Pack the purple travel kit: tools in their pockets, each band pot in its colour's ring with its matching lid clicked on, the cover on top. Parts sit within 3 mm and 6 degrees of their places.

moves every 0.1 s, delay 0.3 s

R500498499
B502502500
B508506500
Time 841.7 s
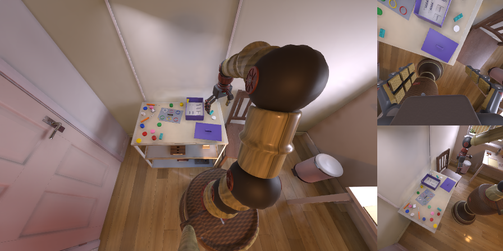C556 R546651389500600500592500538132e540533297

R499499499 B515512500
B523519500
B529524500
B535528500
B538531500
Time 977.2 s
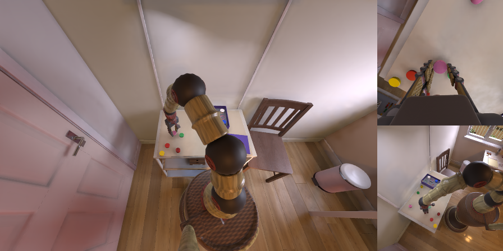C556 R469720390500600500575500566039e501569333

R492490548501497501500
R492489548501496500500
R492491544501496500500
R493493539
R495497532501498501500
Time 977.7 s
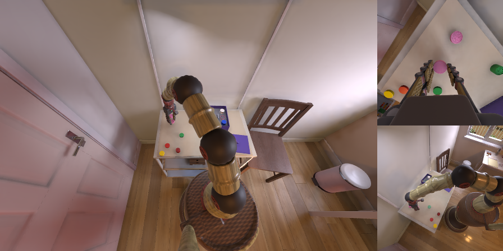C556 R464715416500600499570501571039e500578344

R496501524
R499506513501499500500
R500507504
R501505499
hold
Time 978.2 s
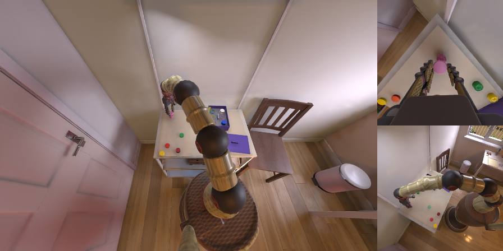C556 R460713435499600499567501574039e499590353

hold
hold
hold
hold
hold
R501504499
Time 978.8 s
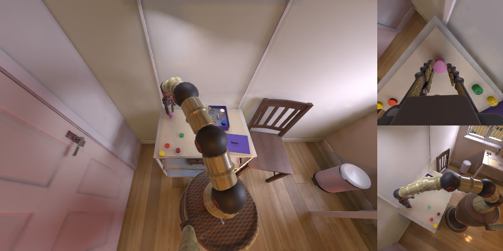C556 R460716437500600500567500575038e498592354

R501509499
R501511499
R501509500
R501507499500499500500
R501505499500497500500
R501502499500493501500
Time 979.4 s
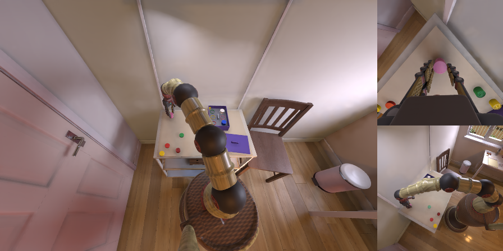C556 R460720437500600500567500575038e498595355

R502501499500490501500
R502500499500489500500
R501500499500490500500
R500499499500493500500
hold
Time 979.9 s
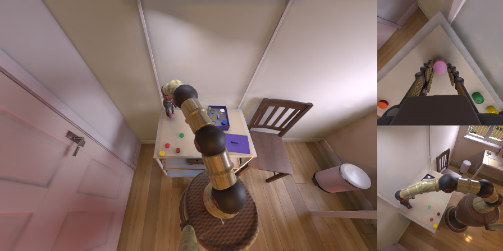C556 R460723437499600500558500582038e498597355

hold
hold
R502502499
R502505499
R502509498
R502514497
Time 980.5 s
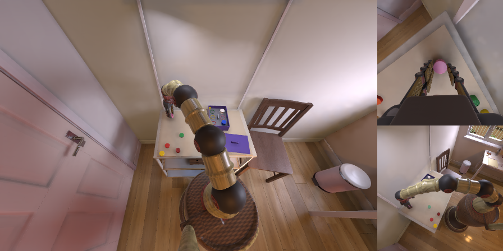C556 R460723436500600500551500586038e497597356

R503519496
R503523495
R503524495
R503525495
hold
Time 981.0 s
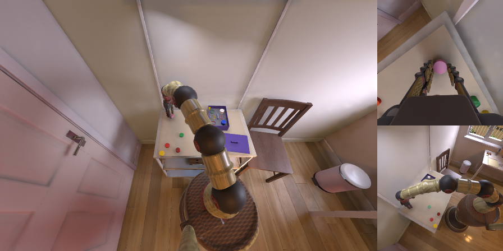C556 R459724438499600501551500586039e496599358

hold
R503521495
R503515496
R502507497
R502498498
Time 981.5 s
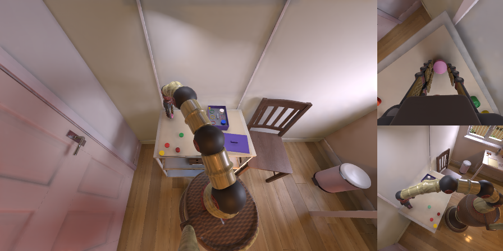C556 R459724440499600501551500586039e496600360

R502493498
R502490498
R502486498
R502486498
R502490498
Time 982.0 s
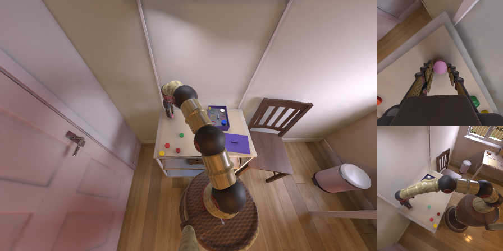C556 R460724437500600499551501586038e497598356

R501494499
hold
R501498500
hold
hold
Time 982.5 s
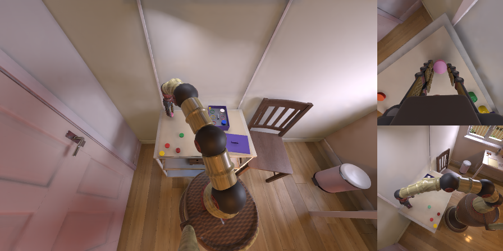C556 R460719437500600500551500586038e498594355

hold
R501498499
R501496499
R502493499
R506488499
R513483499
R524481498500499500500
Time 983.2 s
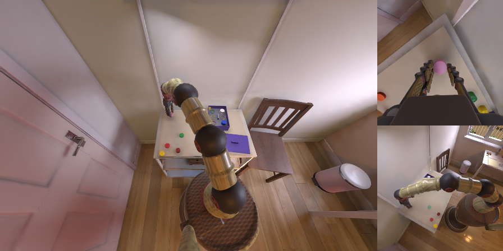C556 R460718436500600500551500586038e498594355

R536482496500498500500
R546486496500498500500
R552489496500498500500
R555492496500498500500
R555492495499498499500
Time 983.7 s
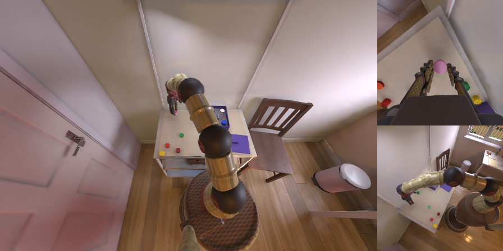C556 R472711436499600500549500587038e504586352

R555492495499498499500
R555492495500498499500
R555493495500498499500
R555492495500497499500
R554492495
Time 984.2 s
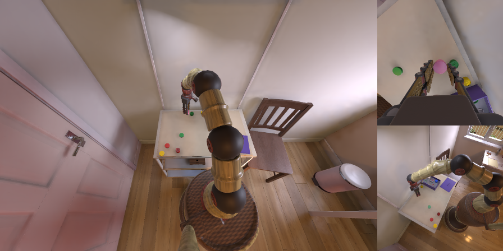C556 R500707434499600500546500589038e518577350

R554492495500498500500
R554492495500498500500
R554492495500498499500
R554493494500498499500
R554492495500497499500
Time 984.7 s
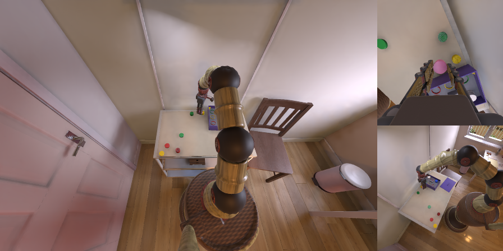C556 R529704431499600500542500591038e533571348

R554493494
R553495494500498499500
R550500495500498499500
R545506496500498499500
R534513496
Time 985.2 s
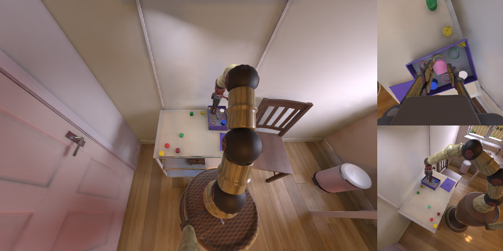C556 R558701429499600500538500592038e547569346

R521518497500499499500
R510519497
R503514498
R500508499501500500500
R499503499
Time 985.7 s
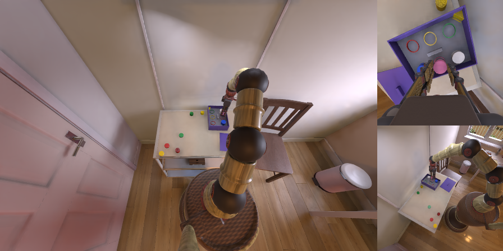C556 R575707428499600500536501593038e557573347

R500500499
hold
hold
hold
hold
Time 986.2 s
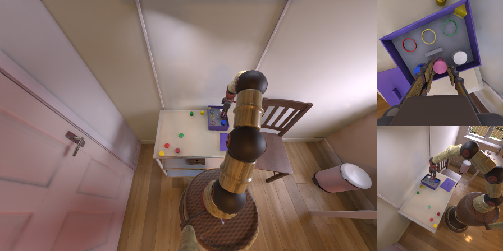C556 R577712428499600500536500593038e558576348

hold
R497497498
hold
hold
hold
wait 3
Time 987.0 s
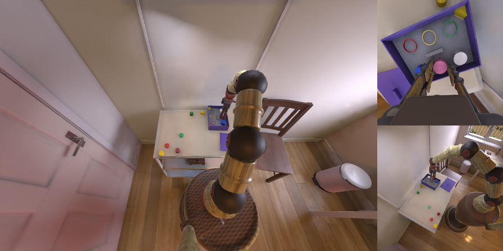C556 R576712427500600500536500593038e558575348

hold
R499500498
R499501498
R500503498
R500503499
R500503499
R499502499
R499501498
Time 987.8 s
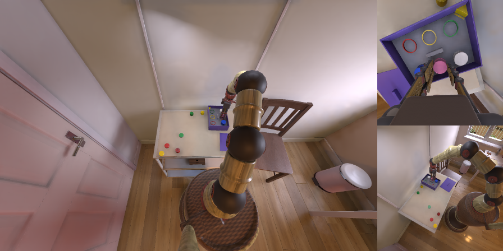C556 R576713427499600500536500593038e558576349

R499500498
hold
R500499499
hold
hold
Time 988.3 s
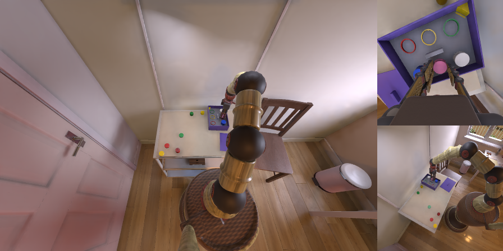C556 R576715427499600500536500593038e558577349

hold
R499499499500500500510
R499499498500500500506
hold
hold
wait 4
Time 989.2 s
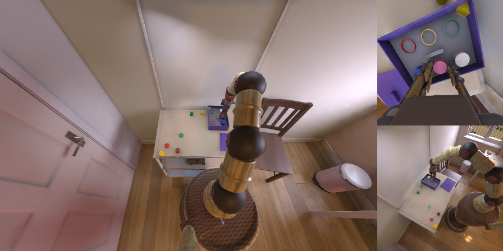C556 R576715427499600500536500593041e558577349

R500492499
R498487498
R493480496
R485478491500500500505
R473481484
R462488478
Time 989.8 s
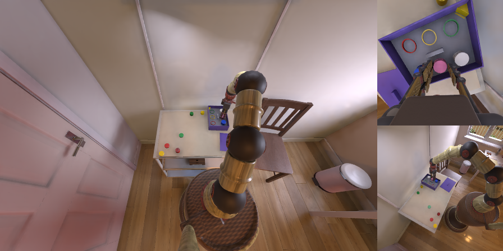C556 R576713427499600500536500593045e558576348

R455495475
R452499473
R451501472
R450502471
R450502472
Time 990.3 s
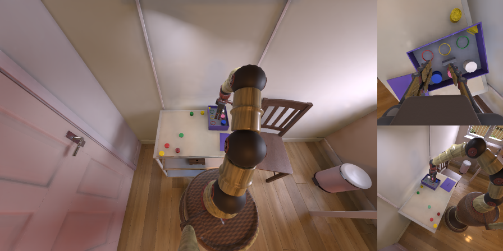C556 R563706420500600500536500593050e549566342

R450502472
R451501472
R451502471
R450502472
R450502472
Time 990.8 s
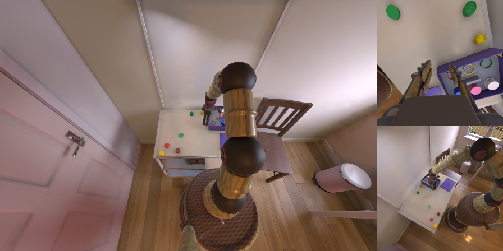C556 R534708405500600501536500593050e536560335

R450502472
R451502472
R451502473
R451503472
R451503473
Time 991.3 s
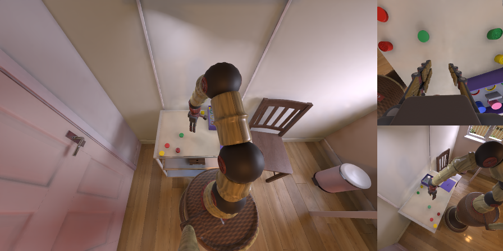C556 R508709390500600500536500593050e523557328

R451502473
R451502473
R452502473
R456504475
R461505478
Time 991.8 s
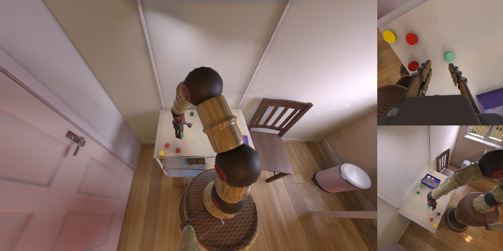C556 R482712376500600500536500593050e510557322

R470510483
R479513488
R489513494
R497510498
R501505500
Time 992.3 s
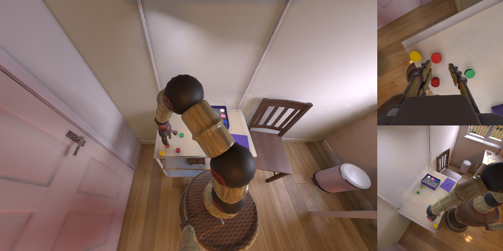C556 R461714365500600500536500593050e497559318

R502501500
R501500500
hold
hold
hold
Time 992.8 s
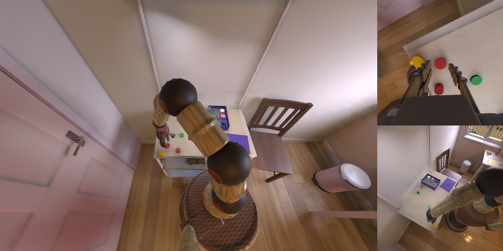C556 R457720362500600500536500593050e494563319

hold
hold
R502498499
R503498500
hold
R502499500
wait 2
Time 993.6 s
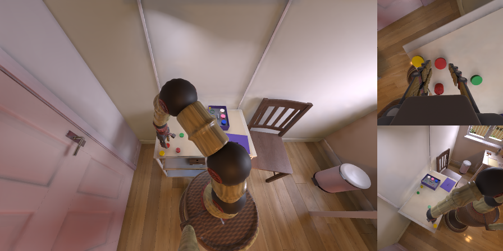C556 R457720362499600500536500593050e494563319

R501503500
R501508500
R502513499
R501514499500500500460
R501511499500500500460
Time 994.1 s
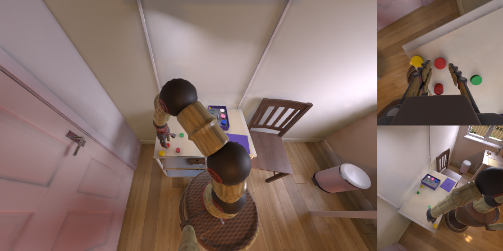C556 R457721363499600500536500593050e494564320

R501507500501500500460
R501502500
R501499499500500500460
R501498499500500500460
hold
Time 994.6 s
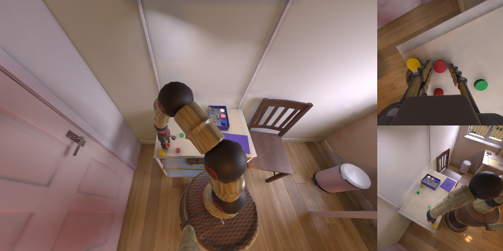C556 R458728362500600500536500593049e492568322

hold
hold
hold
R501495500
R503491499
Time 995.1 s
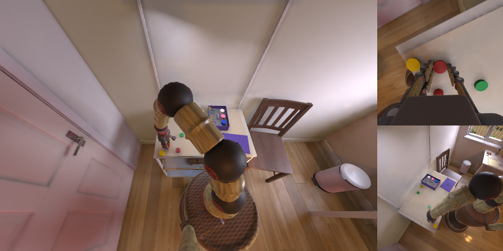C556 R458728363500600500536500593039e491568322

R508485496
R514481493
R523478488
R531478485
R535479483
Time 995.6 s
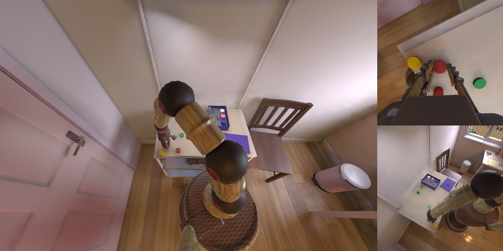C556 R459725362500600500536500593038e493566321

R534482483
R529488485
R523494489
R513501494
R505506498
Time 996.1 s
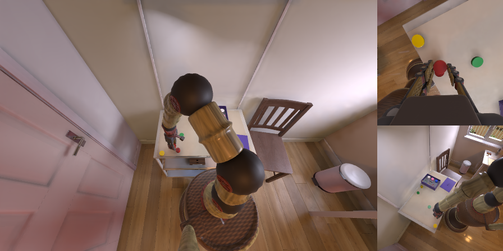C556 R472716356499600501536500593038e504555313

R502506499
R501502499
hold
hold
hold
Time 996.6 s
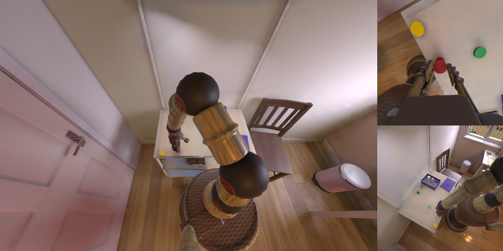C556 R479716352500600500536500593038e507554312

R501499500
hold
hold
hold
hold
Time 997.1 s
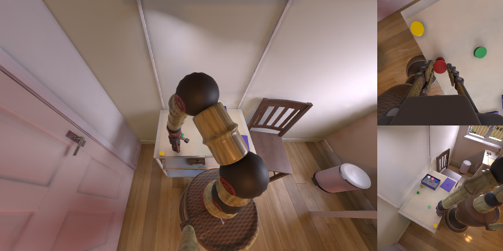C556 R479716352500600500536500593038e506554312

hold
R501504499
R502509499
R502511500
R501509500
R501507500500499500500
R501505499500497500500
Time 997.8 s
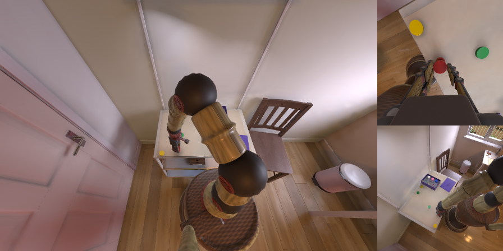C556 R480719352500600500536500593038e506556314

R502503499500493500500
R501501499500490500500
R501500500500489500500
R501500500500489500500
hold
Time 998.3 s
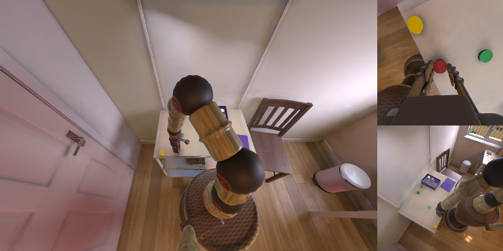C556 R480723352500600500529500596038e504558316

hold
hold
R501501499
R502504499
R502507498
R502510498
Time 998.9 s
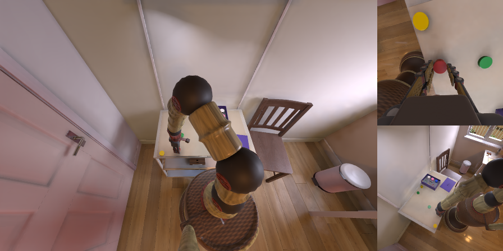C556 R480724352500600500517500598038e504559317

R503514497500499500500
R503516497
R503517496
R503518496
R504519496
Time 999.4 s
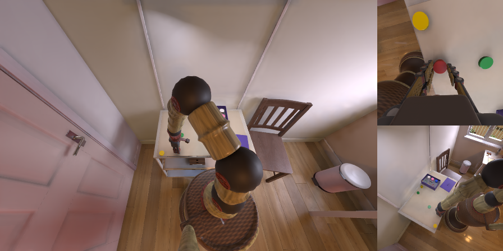C556 R479725353500600501517499599038e502560318

R504518496
R503515497
R503511497
R502505498
R502498499
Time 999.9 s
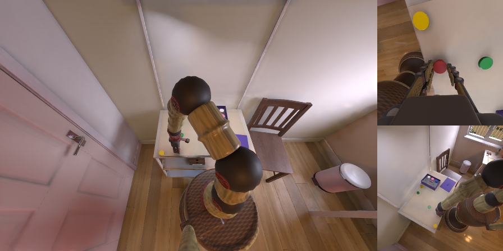C556 R479725353500600501517499599038e502560319

R502494499
R502490499
R502488498
R501489499
R501492499
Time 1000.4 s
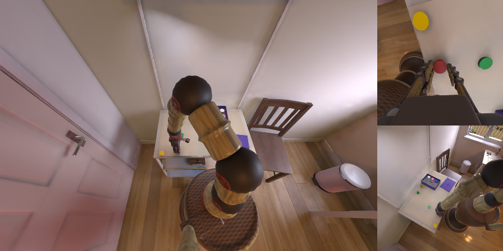C556 R480724352500600500517500599038e504559317

R501494500
hold
R501497500
hold
hold
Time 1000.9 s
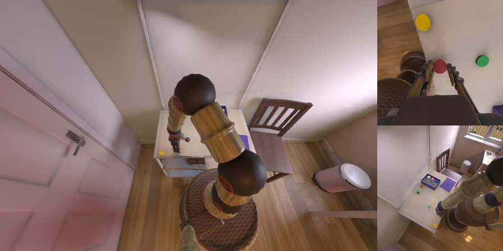C556 R480720352500600500517500599038e505556314

hold
R502496500
R504492502
R511489508
R518488514
R527489521
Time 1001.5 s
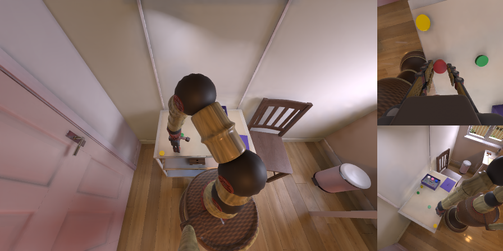C556 R480719352500600500517500599038e506556314

R534489526
R539489530
R542489533
R543489534
R543489534
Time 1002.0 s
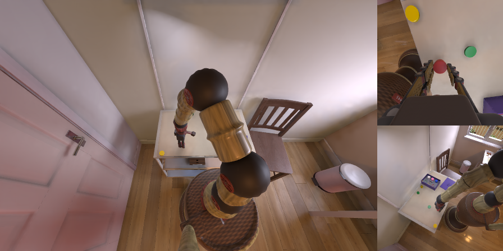C556 R491714360500600500517500599038e514553316

R543489534
R544489534
R543489534
R543489534
R543490534
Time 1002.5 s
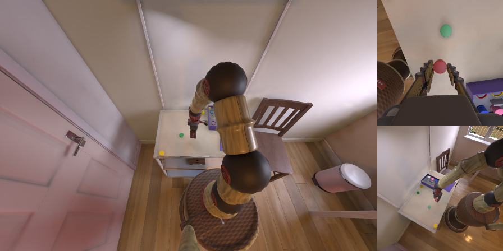C556 R512708378499600500517500599038e526553321

R543490533
R542491534
R542493533
R539500530
R533507526
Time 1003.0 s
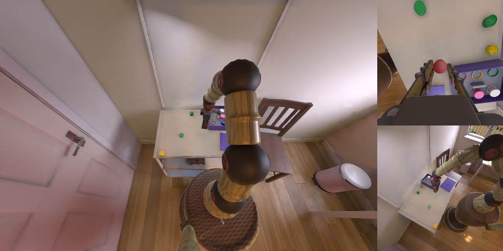C556 R535704396499600500517500599038e537555328

R522514518
R512518509
R504517502
R500512500
R499506499
